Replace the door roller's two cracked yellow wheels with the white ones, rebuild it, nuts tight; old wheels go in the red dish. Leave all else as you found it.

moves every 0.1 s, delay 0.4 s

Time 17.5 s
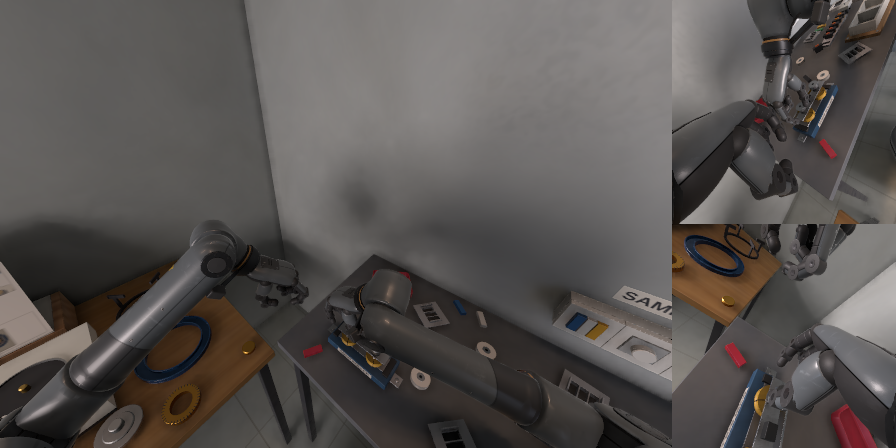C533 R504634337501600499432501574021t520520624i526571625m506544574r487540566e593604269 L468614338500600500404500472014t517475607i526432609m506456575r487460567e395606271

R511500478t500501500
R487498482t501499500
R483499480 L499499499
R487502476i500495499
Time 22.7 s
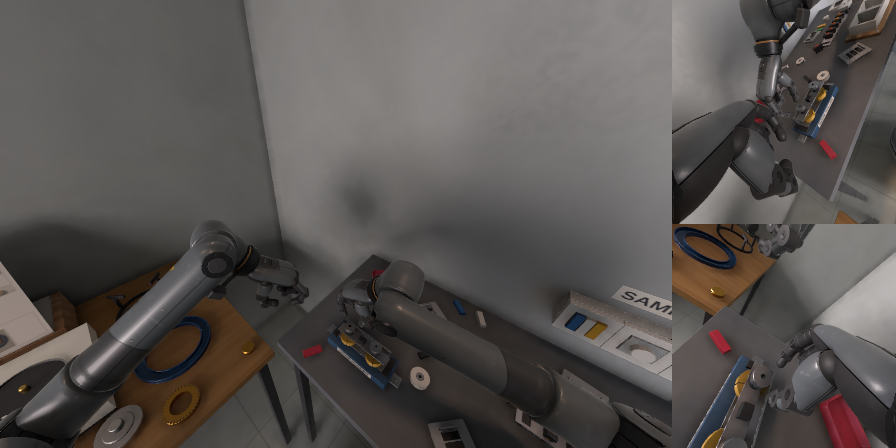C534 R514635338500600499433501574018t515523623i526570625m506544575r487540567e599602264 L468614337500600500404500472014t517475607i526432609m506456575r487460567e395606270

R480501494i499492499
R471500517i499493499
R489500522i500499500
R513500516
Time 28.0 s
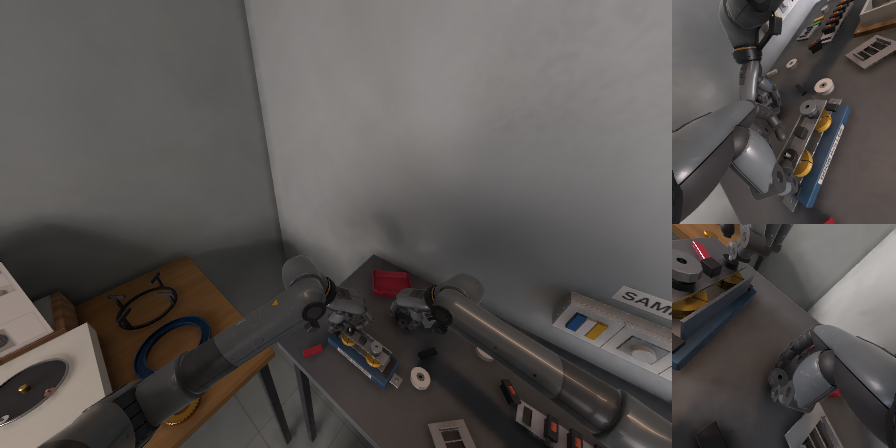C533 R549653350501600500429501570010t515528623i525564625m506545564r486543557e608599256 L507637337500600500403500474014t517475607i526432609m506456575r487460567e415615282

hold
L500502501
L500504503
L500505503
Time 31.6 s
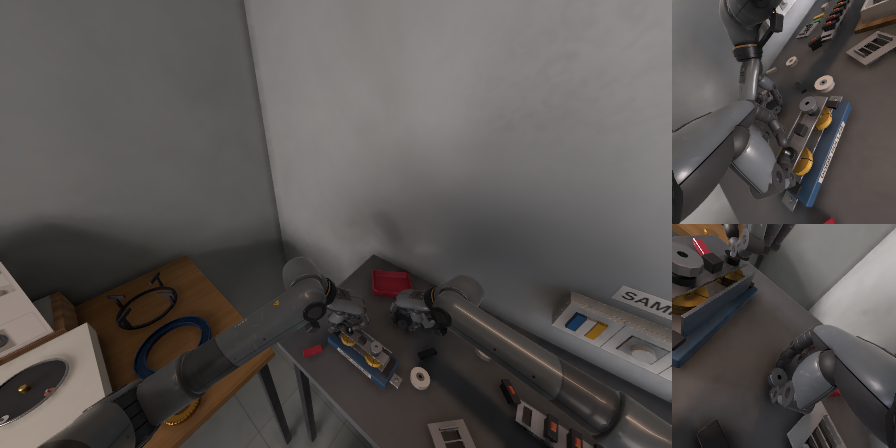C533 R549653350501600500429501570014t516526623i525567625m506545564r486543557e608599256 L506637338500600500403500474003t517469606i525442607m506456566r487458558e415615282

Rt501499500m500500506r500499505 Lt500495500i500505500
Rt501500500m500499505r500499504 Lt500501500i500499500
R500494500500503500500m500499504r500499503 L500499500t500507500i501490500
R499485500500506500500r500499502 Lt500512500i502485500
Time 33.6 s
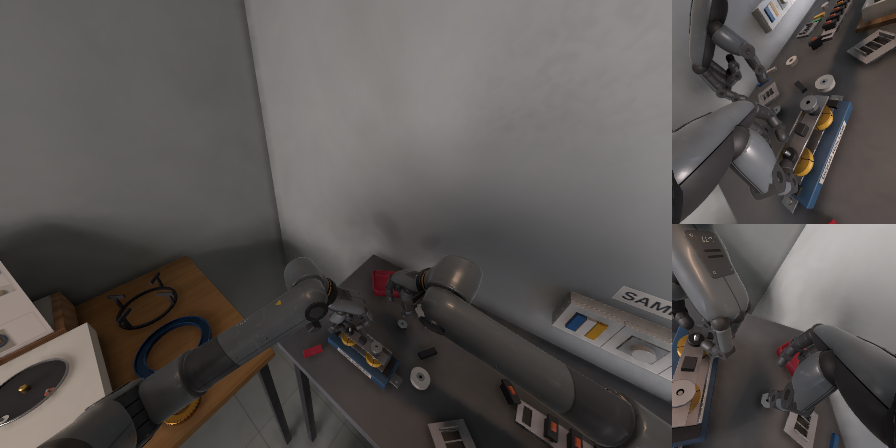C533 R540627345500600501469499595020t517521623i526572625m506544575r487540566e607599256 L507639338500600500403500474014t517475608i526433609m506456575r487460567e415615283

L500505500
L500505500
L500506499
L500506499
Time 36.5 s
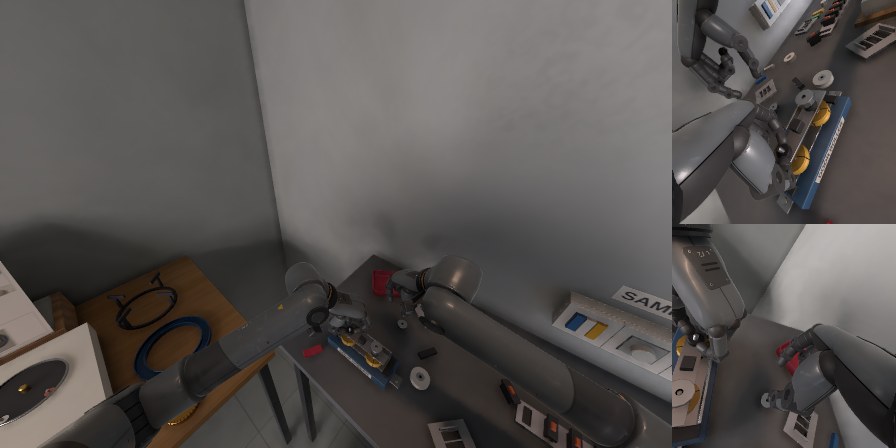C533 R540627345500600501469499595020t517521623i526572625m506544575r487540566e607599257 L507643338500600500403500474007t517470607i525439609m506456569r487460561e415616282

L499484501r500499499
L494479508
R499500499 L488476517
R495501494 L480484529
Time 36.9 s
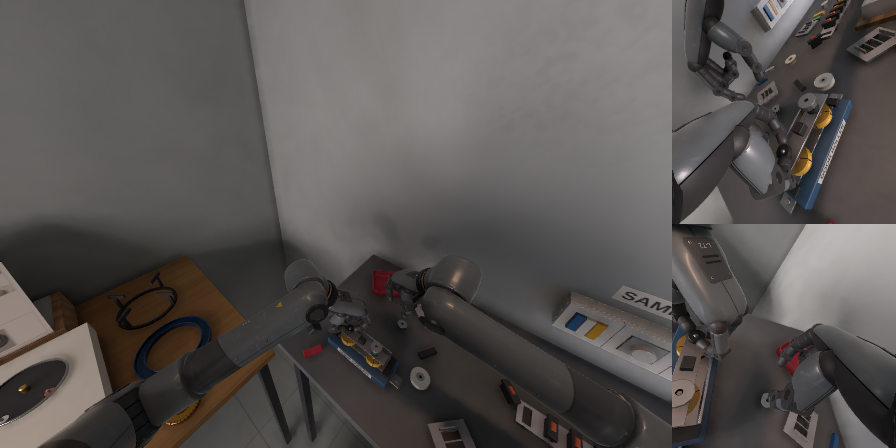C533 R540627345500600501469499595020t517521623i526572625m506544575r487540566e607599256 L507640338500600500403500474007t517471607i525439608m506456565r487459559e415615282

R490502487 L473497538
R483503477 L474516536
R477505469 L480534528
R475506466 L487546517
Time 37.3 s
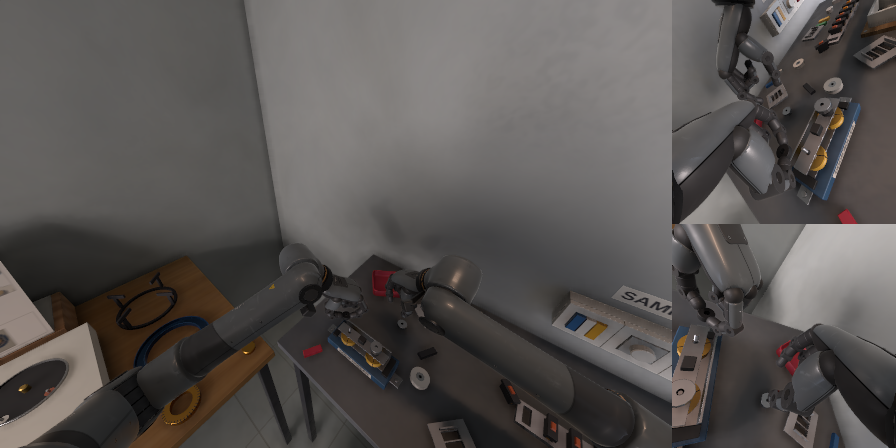C533 R540627345500600501469499595020t517521623i526572625m506544575r487540566e607600257 L504631343500600500403500474007t517471607i525439608m506456565r487458558e414612286

R476507467 L495549507
R480508473 L499542502
R486508481 L500532500
R493505490 L500519500
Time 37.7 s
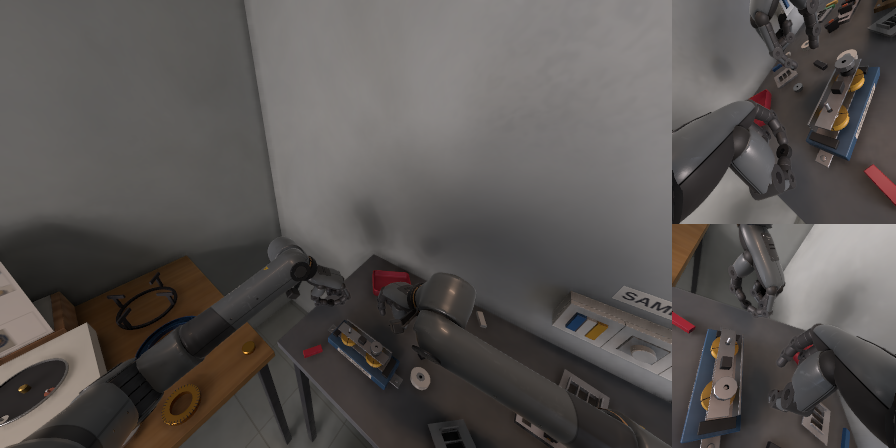C533 R530629332500600501469499595020t517521623i526572625m506544575r487540566e606604253 L493643358500600500403500474007t517471607i525439608m506456565r487458558e413610287

L500510500
hold
L500502499
hold
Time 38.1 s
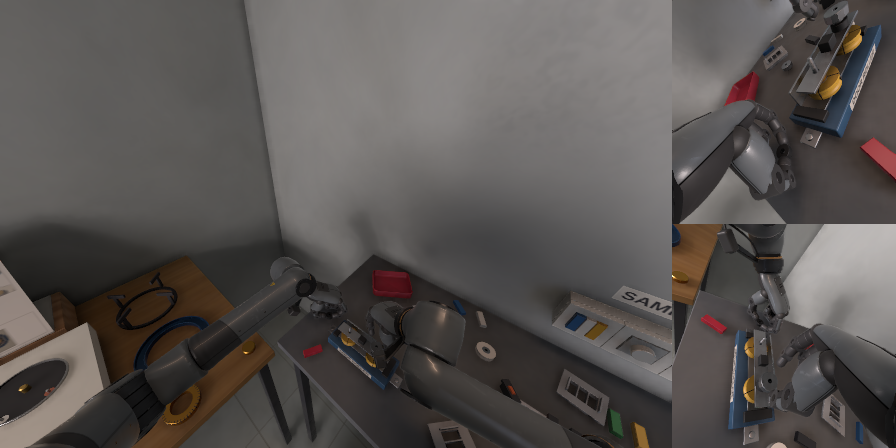C533 R524631323500600501469499595020t517521623i526572625m506544575r487540566e604607250 L493657359500600500403500474007t517471607i525439608m506456565r487458558e415613285

hold
R500507500
R499513500
R499512500
R500508500
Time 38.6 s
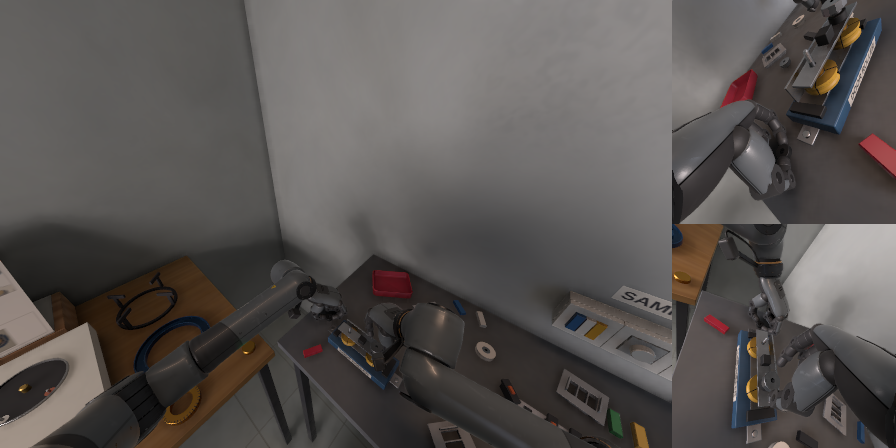C533 R524632323500600501469499595020t517521623i526572625m506544575r487540566e604607250 L493658359500600500403500474006t517470607i525439608m506456565r487458558e415614285

R500505500
hold
hold
hold
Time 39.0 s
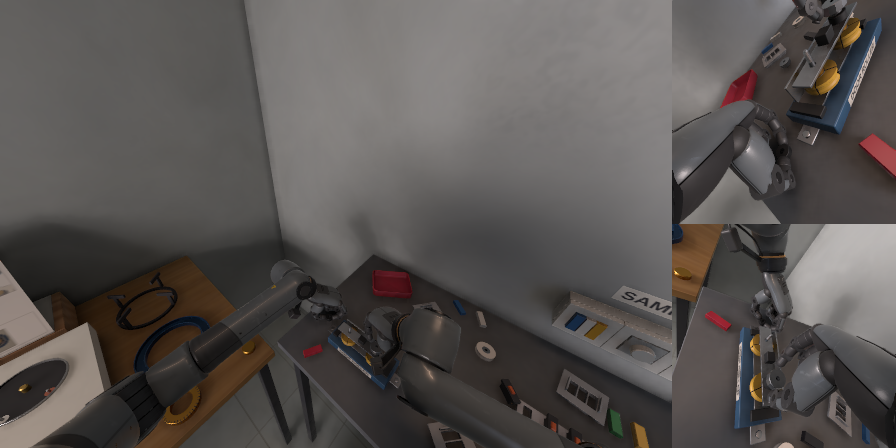C533 R524635323500600501469499595020t517521623i526572625m506544575r487540566e604608249 L493658359500600500403500474006t517470607i525439608m506456565r487458558e415614285

Rt500504500i500495500
hold
Rt500504500i500495500
Rt500504500i500495500
Ri500495500
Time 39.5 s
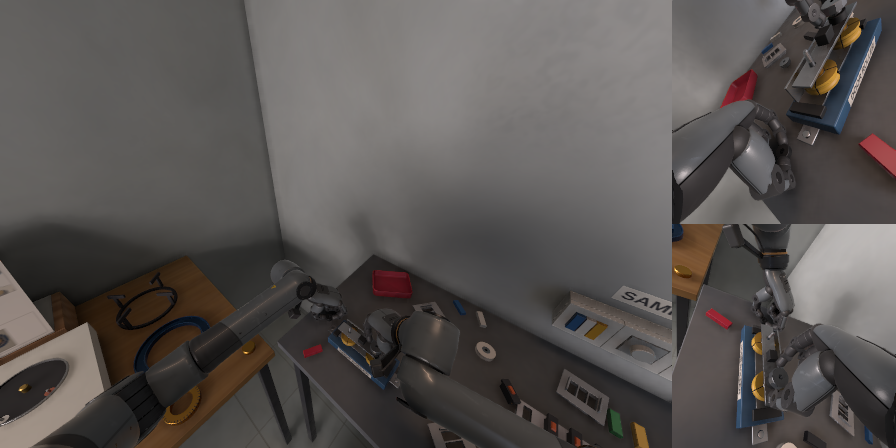C533 R524637323500600501469499595019t517522623i526571625m506544575r487540566e604609249 L493658359500600500403500474006t517470607i525439608m506456565r487458558e415614285

Rt500503500i500499500
Rt501510498i499488496m500500499r500500499
Rt502522493i498476490m500500497r500500497
Rt503532487i497468484
Rt504531488m500500497r500500497
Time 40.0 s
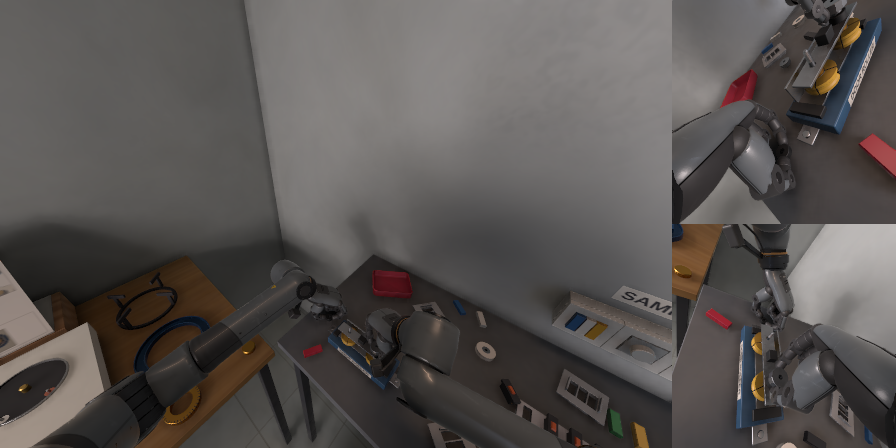C533 R524636323500600501469499595012t517526624i525566625m506544575r487540566e604609249 L493658359500600500403500474006t517470607i525439608m506456565r487458558e415614285

R501499501500492500500t504531488i497468485m500500497r500500497
R500499501500479500500m500500497r500500497
R500500501500470500500t505531488m500500497r500500497
R500500501500467500500
R500499502500466500500t507531487m500500497r500501497
R500499502500466500500
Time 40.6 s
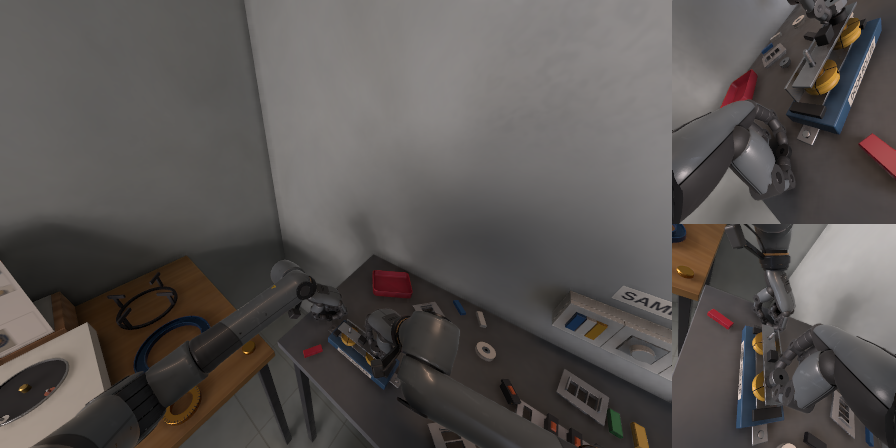C533 R524637323500600500461500592009t515528623i525563625m506544570r487540562e606606249 L493658359500600500403500474006t517470607i525439608m506456565r487458558e415614285

R501499502500474500500t509531487m500500497 Lt502497500
R501499502500487501500m500501498r500501499
hold
hold
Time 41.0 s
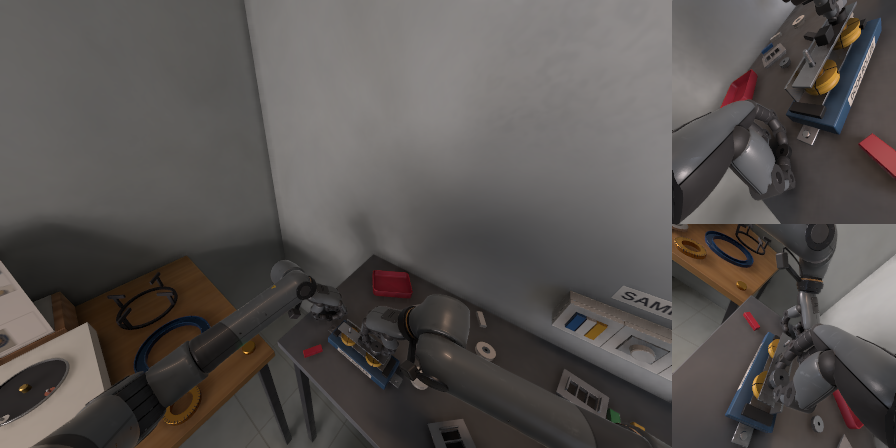C533 R523637324500600500426500568008t513528623i525563625m506544567r487541559e611598252 L493658359500600500403500474006t516470607i525439608m506456565r487458558e415614285

Rt507524492i498476490m500500499 L500501500t502498500i500503499
R501498502500502499500t502508498i499491497m500500499 Lt501499500i500501500
R504495507500508499500t500499500i500501500m500500501 L500500499t500501500i500499500
R509493510500515500500t500499500i500501500m500500501 L500499499i500499500
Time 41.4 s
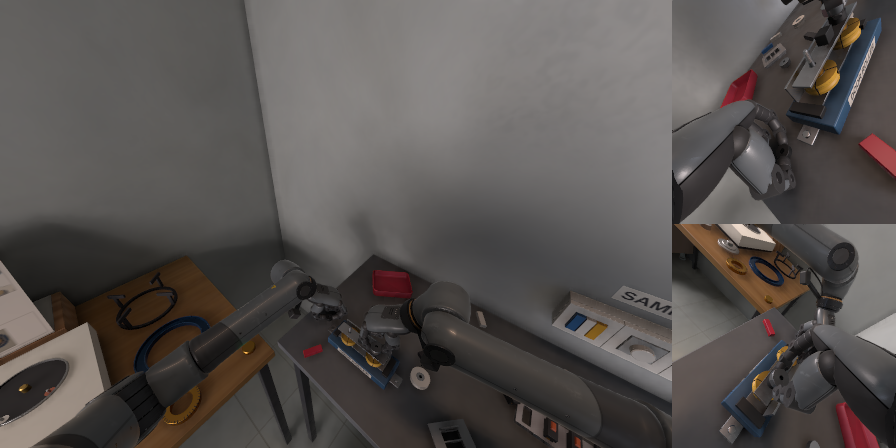C533 R523637324499600500412499548009t514528623i525563625m506545564r487542557e613594254 L493658359500600500403500474006t517470607i525439608m506456565r487458558e415614285

R519494505500519500500t499498500i500501500 L501497500t499502500i500498500
R523499495500519500500t499497500i500501500 L501492500t499503500i500498500
R506500490500516500500t500494500i500504499m500499502r500499502 L500482500t500505500i501496500
R485501487500512500500t502496500i501503499m500499505r500499505 L500472500t500503500i500495500m500500503r500501502
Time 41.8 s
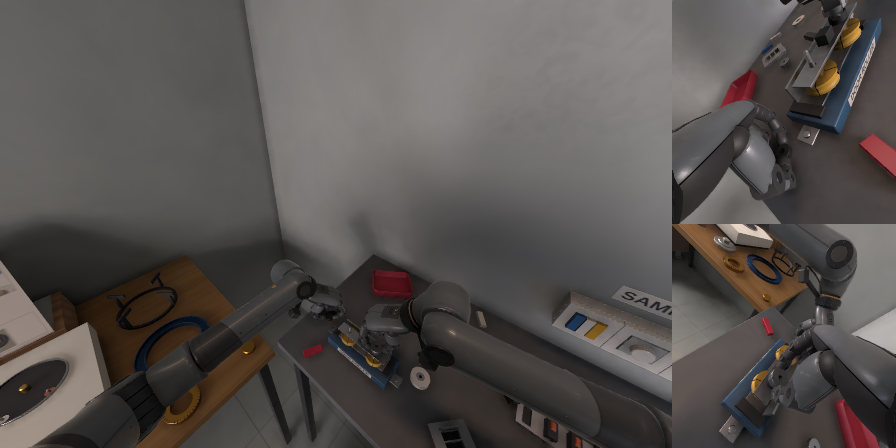C533 R524635325500600500416500555011t514527623i525566625m506545564r487542557e613594254 L493658359500600500403500474008t517471607i525438609m506456565r487458558e415614285

R480501479500506500500i500504499m500500506r500499505 L502463500t501501500m500500506r500501505
R485502474t502500501i500501500m500500506r500499506 L506458500m500500506r500501506
R479504494m500500505r500499505 L515458500m500500506r500500505
R472502520i500499500m500500504 L525463501r500500504
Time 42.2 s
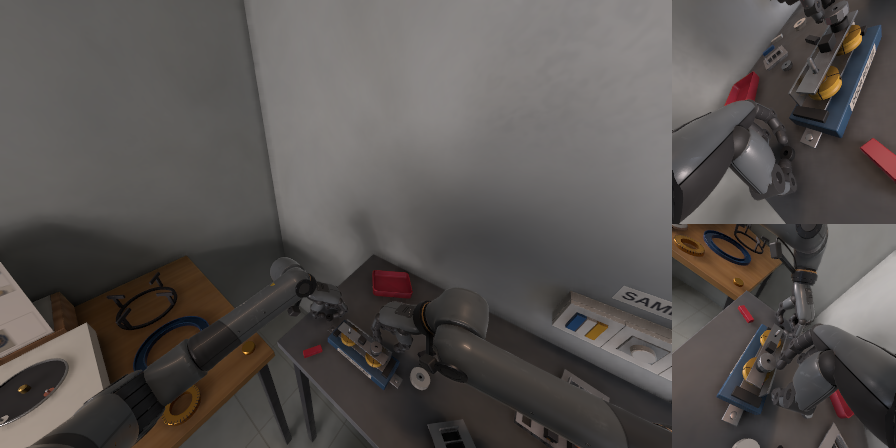C533 R530634324500600501432499573015t514524623i525568625m506544565r487542557e614595248 L492654359500600500403500474012t516475607i526436609m506456565r487458558e414613285

R489500524t501500500 L532472504
R513501515i500498500 L533482505m500500501
R518501517 L529488501m500500501
R515501523t495505499 L524493500
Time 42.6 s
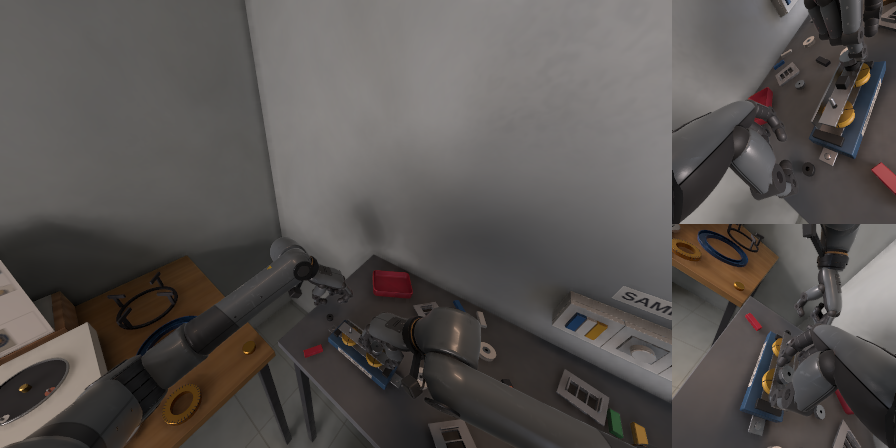C533 R522634319500600501436499577020t516522624i526572625m506544572r487540565e611601249 L496637359500600501403500474015t517476607i526432609m506456572r487460564e415609291

R522503505t496507499e513489490 L513499503
R528503482t498506499 L503501503500500500500
R509500477t500501500r500500501
R486498482t501499500
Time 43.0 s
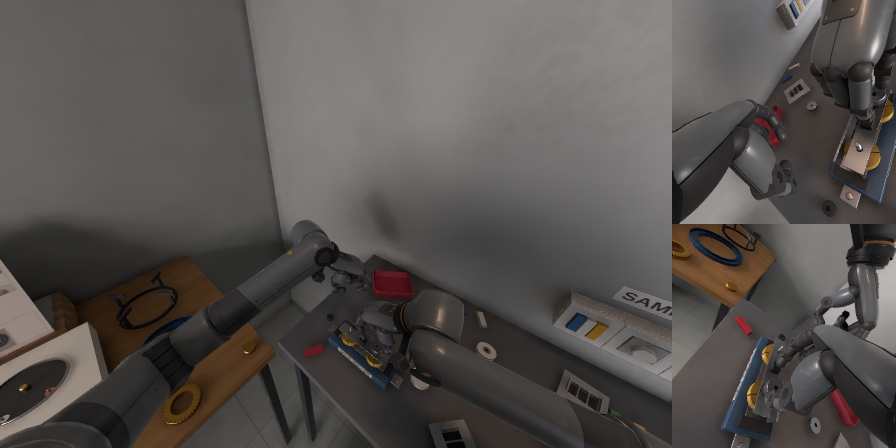C533 R522634327500600500436500577024t519517624i526571625m506544575r487540566e609600255 L510627360500600500403500474015t517476607i526432609m506456574r487459566e424606299

R483499481 L499500499
R487502477
R480504497i500496500
R472503519
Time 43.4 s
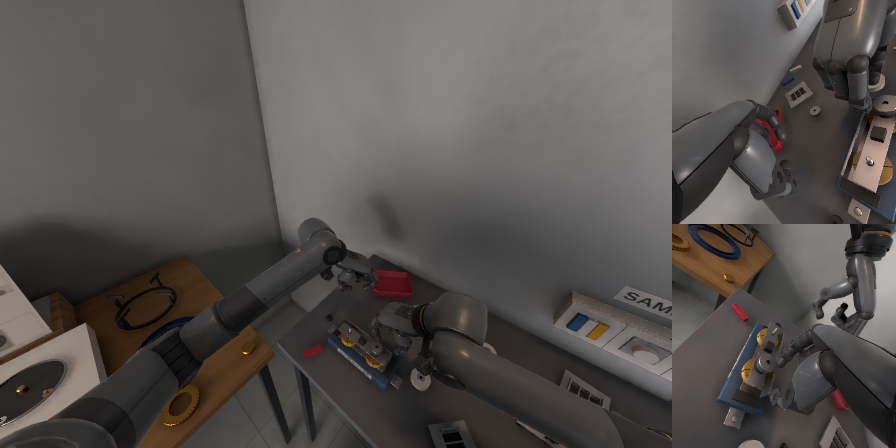C533 R529635324500600501436499577017t516524623i526571625m506544575r487540566e614596247 L513627360500600500403500474015t517476607i526432609m506456575r487459567e426605299

R489500522i500499500
R513500515i500501500
R518499518
R515501523
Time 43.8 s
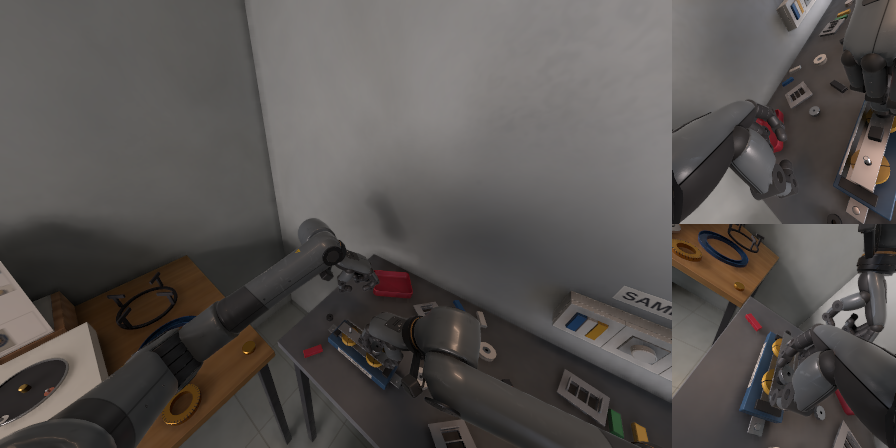C533 R522634319500600501436499577018t516522623i526570625m506544575r487540567e611600249 L513627360500600500403500474015t517476607i526432609m506456575r487459567e426605300

R522502506t496508500
R529502482t498507500
R510500477t500502500
R486499483t501499500
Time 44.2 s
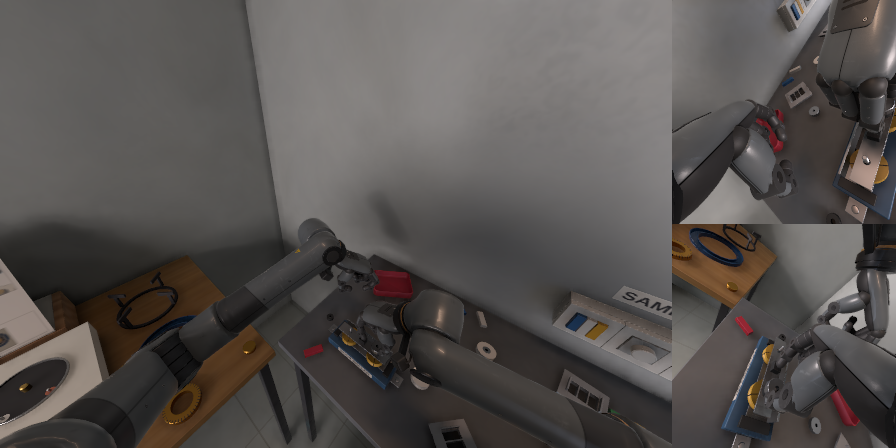C533 R522634327500600500436500577024t519516624i526570625m506544575r487540567e609600255 L513627360500600500403500474015t517476607i526432609m506456575r487459567e426606300

R482500481
R487502477i500494499
R481502496i499493499
R473500519i499494499
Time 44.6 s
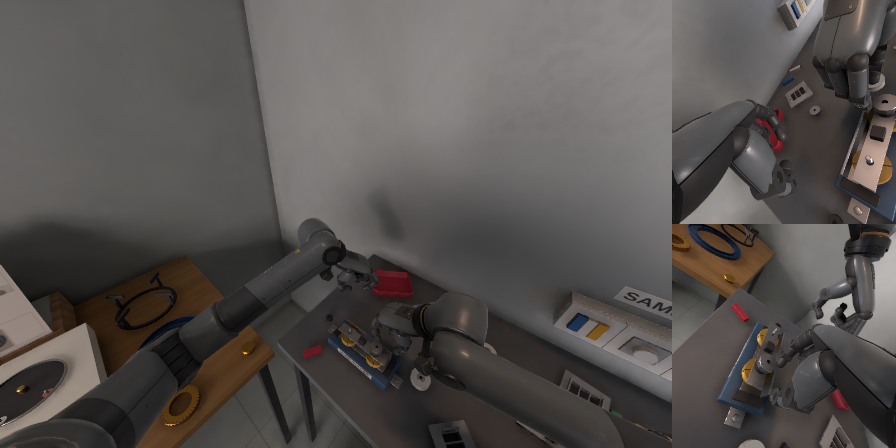C533 R529634324500600501436499577017t516524624i526572625m506544575r487540567e614596247 L512627360500600500403500474015t517476607i526432609m506456575r487459567e426605299

R489499522i500499500
R512500516
R518500519i500501501
R515501524i500501500
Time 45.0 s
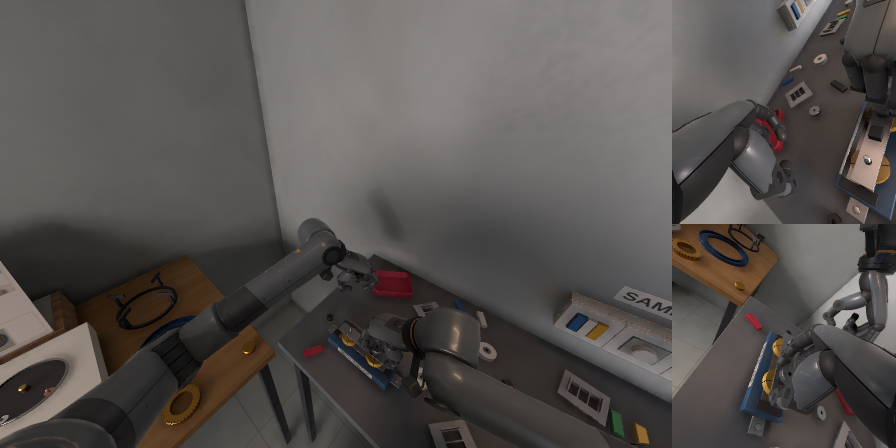C533 R522634319500600501436499577018t516522624i526571625m506544575r487540567e611600249 L513627360500600500403500474015t517476607i526432609m506456575r487459567e426605299

R522502506t496509499
R529502482t498508499
R510500477t500502500
R486498483t501499500
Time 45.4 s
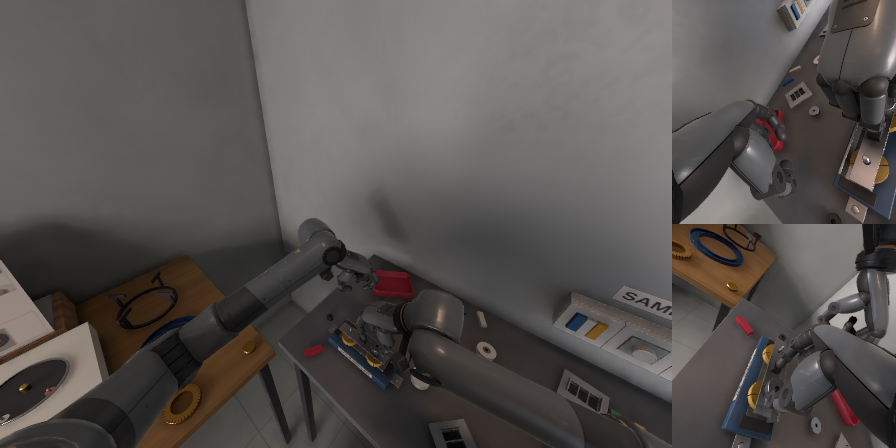C533 R523634329500600500436500577025t518515624i526570625m506544575r487540567e608599256 L513627360500600501403500474015t517476607i526432609m506456575r487459567e426606300

R482500481
R486502476t501499500
R480503495i499493499
R472501519i499494500
